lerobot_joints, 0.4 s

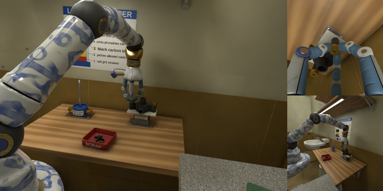R joints 45 40 24 70 -16 73 -14, 535 -284 117, -1 0 -100, 99 -11 -1, 17, tips 0 -17 146, 14 7 146, -12 12 146. Torso joints 454. Base. Camera -298 -274 414, 95 -7 -32, -5 -100 7
{"j1.pos": 44.9, "j2.pos": 40.0, "j3.pos": 24.4, "j4.pos": 70.4, "j5.pos": -16.4, "j6.pos": 73.3, "j7.pos": -14.3, "grip.pos": 12, "thumb_x.pos": 0.0, "thumb_y.pos": -16.9, "thumb_z.pos": 146.3, "index_x.pos": 14.3, "index_y.pos": 7.0, "index_z.pos": 145.7, "middle_x.pos": -12.3, "middle_y.pos": 12.0, "middle_z.pos": 145.9, "t1.pos": 454.2, "forward.pos": 0.0, "left.pos": 0.0, "turn_left.pos": 0.0}

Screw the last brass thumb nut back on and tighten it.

{"j1.pos": 41.3, "j2.pos": 39.2, "j3.pos": 18.1, "j4.pos": 70.2, "j5.pos": -12.4, "j6.pos": 73.1, "j7.pos": 18.7, "grip.pos": 16, "thumb_x.pos": 0.0, "thumb_y.pos": 12.9, "thumb_z.pos": 127.4, "index_x.pos": -19.4, "index_y.pos": -9.4, "index_z.pos": 118.7, "middle_x.pos": 17.2, "middle_y.pos": -15.7, "middle_z.pos": 117.8, "t1.pos": 453.8, "forward.pos": -0.1, "left.pos": 0.0, "turn_left.pos": 0.0}
